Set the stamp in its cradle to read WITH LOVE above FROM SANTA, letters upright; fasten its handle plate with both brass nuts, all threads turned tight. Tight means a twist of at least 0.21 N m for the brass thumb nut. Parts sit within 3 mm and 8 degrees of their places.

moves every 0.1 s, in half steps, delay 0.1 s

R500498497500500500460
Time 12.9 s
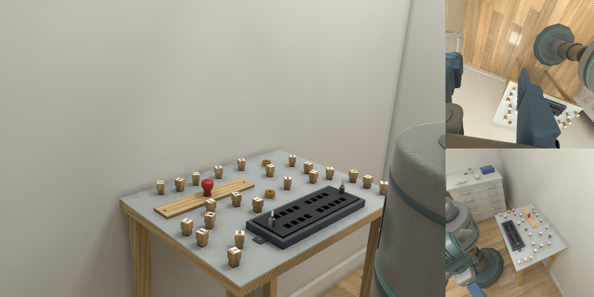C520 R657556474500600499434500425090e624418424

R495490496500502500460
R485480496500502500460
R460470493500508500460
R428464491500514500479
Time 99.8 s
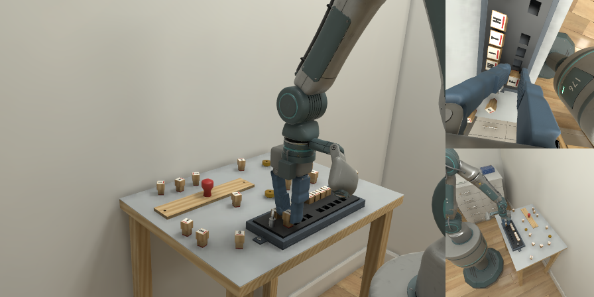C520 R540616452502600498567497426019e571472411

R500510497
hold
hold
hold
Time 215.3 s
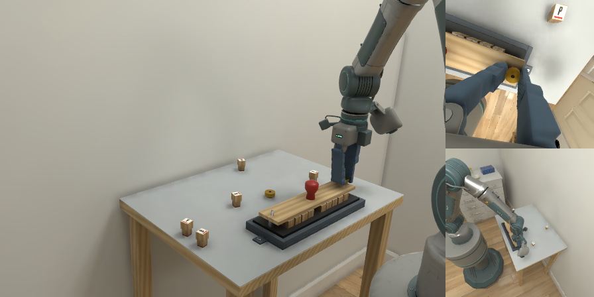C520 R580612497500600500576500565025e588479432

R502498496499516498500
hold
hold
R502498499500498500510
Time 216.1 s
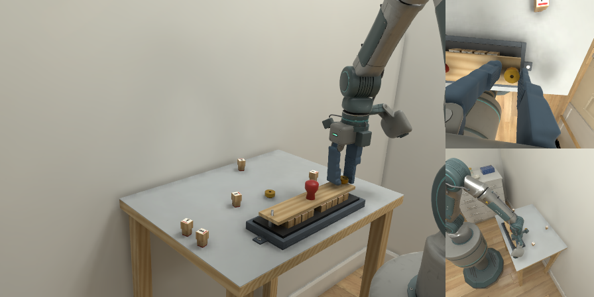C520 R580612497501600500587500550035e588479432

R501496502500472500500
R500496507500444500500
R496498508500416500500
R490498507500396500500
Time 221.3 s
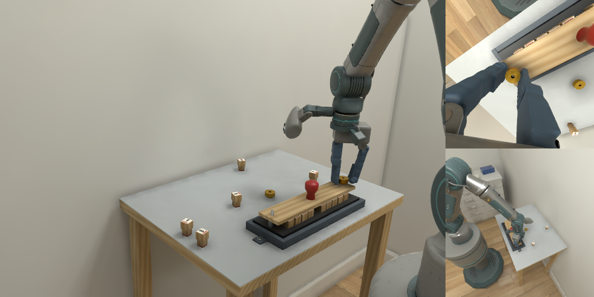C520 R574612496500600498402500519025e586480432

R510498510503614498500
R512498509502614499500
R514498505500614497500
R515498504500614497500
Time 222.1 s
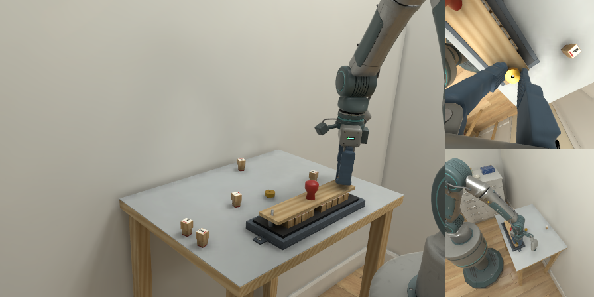C520 R578613498500600500529500596025e587480432

R510498490499594498500
R508498491499574498500
R505498494499542498500
R502498496499516498500
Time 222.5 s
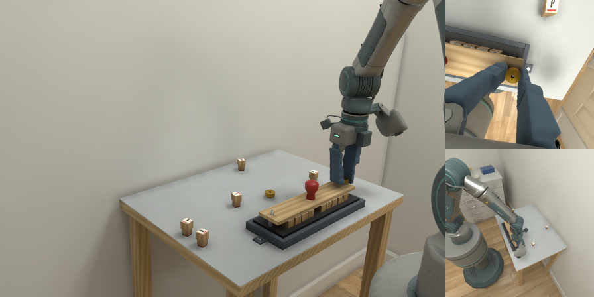C520 R580613497500600500583500555025e588479431

hold
hold
R503498498500498500510
hold
hold
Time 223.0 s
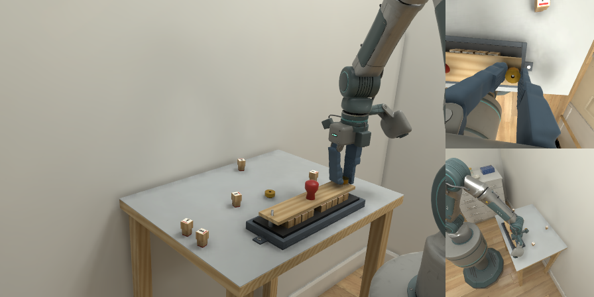C520 R580613497501600500587499549025e588479431

hold
R499498498500496500500
R500496503500472500500
R500496507500444500500
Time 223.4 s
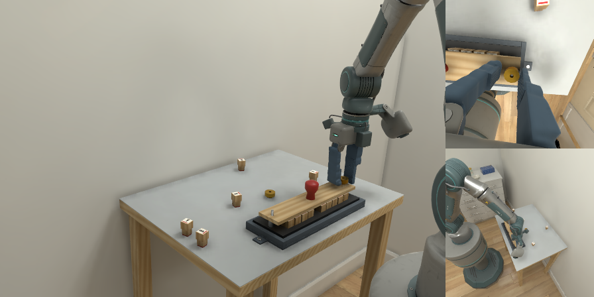C520 R581613497501600500586499550035e588479432

R496496508500416500500
R490498507500396500500
R485496506500386500500
R484496502500386500500
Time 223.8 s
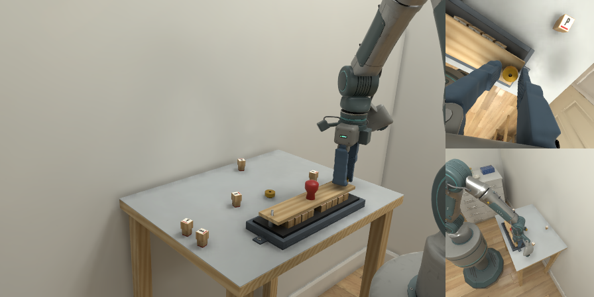C520 R580613499501600499547500589035e588480433

R483496498501386502500
R485498494501386502500
R486498491501386502500
R486498488500386500500
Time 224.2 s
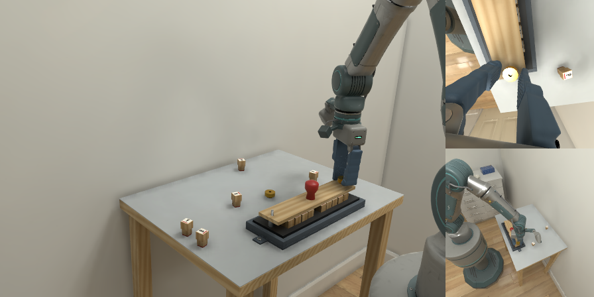C520 R576612499501600500466501594035e586480433

R488496487500386500500
R492496486498386501500
R495498484500386503500
R497498482500386503500
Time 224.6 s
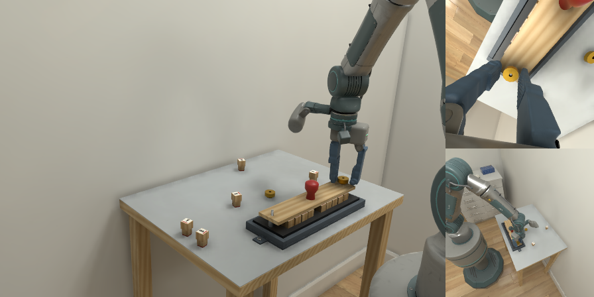C520 R574612497501600500407501538035e585480432

R500498480500386500500
R504498482500386500500
R507498482500386500500
R511496484500386500500
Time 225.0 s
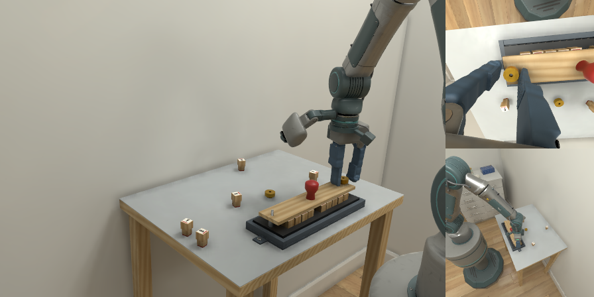C520 R574613494501600500410501457035e585478430

R513496488500386500500
R514498489500386500500
R517498492499386498500
R518498497499386498500
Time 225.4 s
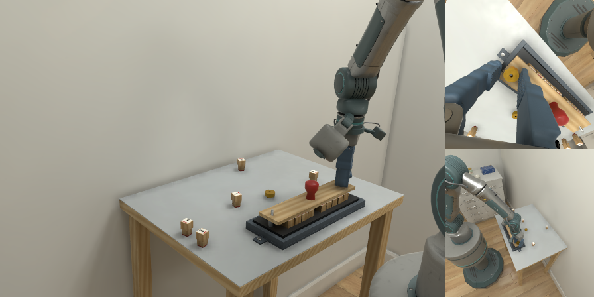C520 R576612491500600500472500404035e586477428

R516496501500386500500
R515498504500386500500
R515498506500386500500
R512498509500390500500
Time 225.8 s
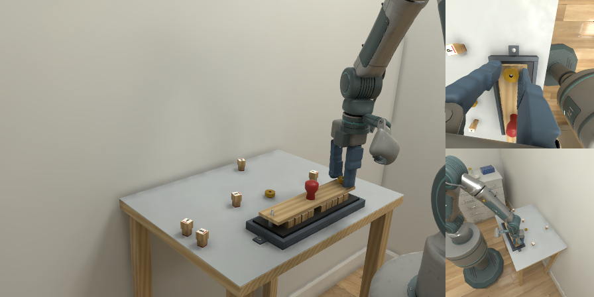C520 R580612492500600500552500414035e588477428

R506498508502404499500
R500496507502426499500
R496496505502458499500
R497498500500484500465
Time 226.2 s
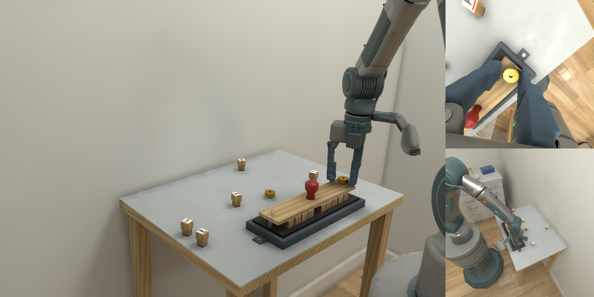C520 R581612494500600499595499467035e588478430

hold
R500498497
R500496497502502499500
hold
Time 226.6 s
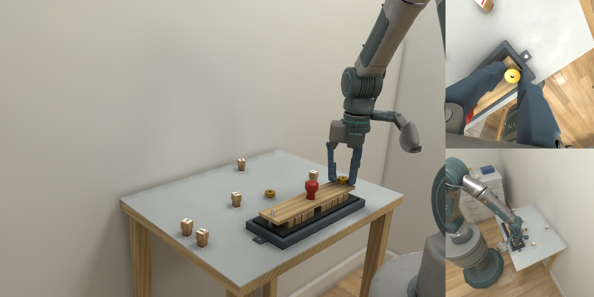C520 R581613494500600499597499474025e588478430

hold
R500496497500506500500
R499496496500528500500
R498498494500556500500
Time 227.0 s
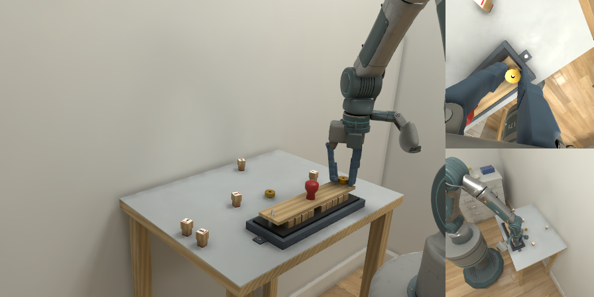C520 R581613494501600500596499472025e588478430

R496498491500584500500
R493498490500604500500
R490498493500612500500
R488498494500614500500
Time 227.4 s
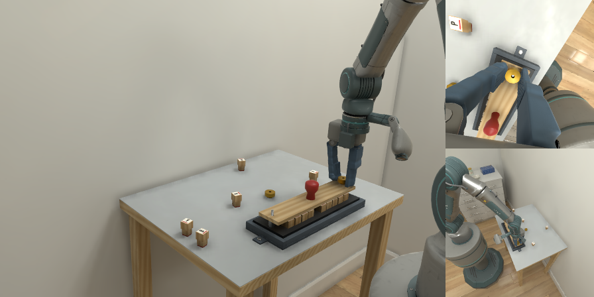C520 R580613493501600499567499426025e588478429

R488498497500614500500
R487498500500614500500
R488498501500614500500
R488498504501614502500
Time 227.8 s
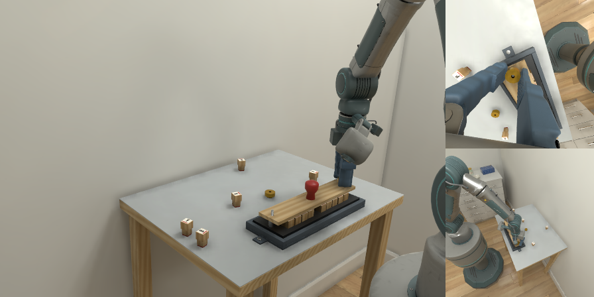C520 R577613492501600499490499400025e587478429

R490498507501614502500
R492498509503614500500
R493498510502614499500
R496498511502614499500
